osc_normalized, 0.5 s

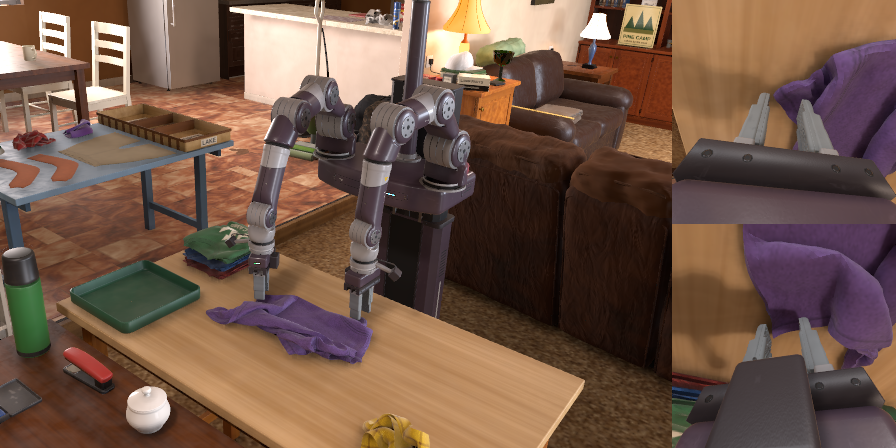R 481 -106 832, 0 0 -100, 86 50 0, 37. L 392 159 834, 0 1 -100, 100 0 0, 36. Base. Camera 1608 934 1711, -74 -53 -40, -60 80 5

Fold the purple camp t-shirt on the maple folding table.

[-0.002, -0.005, -0.091, -0.002, 0.007, 0.004, 0.21, -0.004, -0.005, -0.093, 0.000, 0.000, 0.000, 0.24, 0.000, 0.000, 0.000]
